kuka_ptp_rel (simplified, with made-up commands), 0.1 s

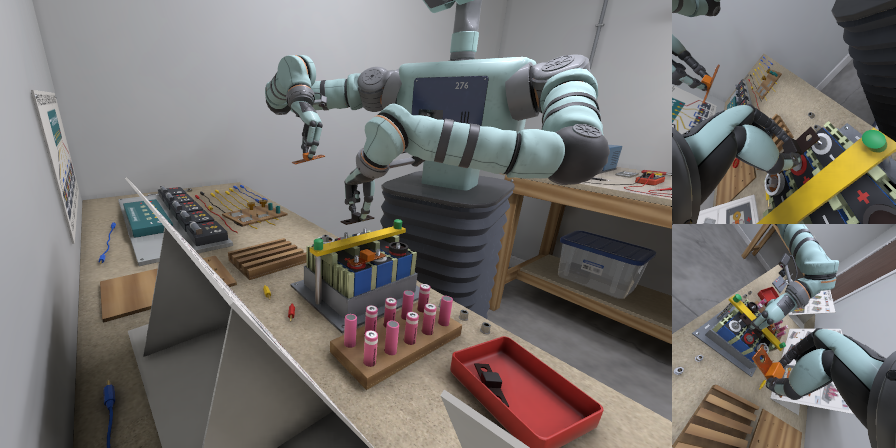R joints 45 75 -32 129 106 -75 16, 391 -192 268, 13 -5 -99, 44 90 1, 10, tips 13 23 104, 13 53 105, 5 37 53. L joints 63 28 -59 91 113 -81 -17, 397 -45 156, -1 0 -100, 29 96 0, 9, tips 13 -24 104, 14 -54 105, 6 -37 53. Torso joints 354. Base. Camera 966 331 378, -75 -57 -34, -61 79 2

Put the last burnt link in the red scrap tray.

R: PTP_REL {A1 0.52, A2 -5.22, A3 -2.70, A4 0.76, A5 -6.11, A6 -2.53, A7 3.06}
R: GRIP(0.0)
L: PTP_REL {A1 -1.53, A2 3.50, A3 2.20, A4 2.18, A5 0.03, A6 -0.35, A7 1.12}
L: GRIP(0.0)
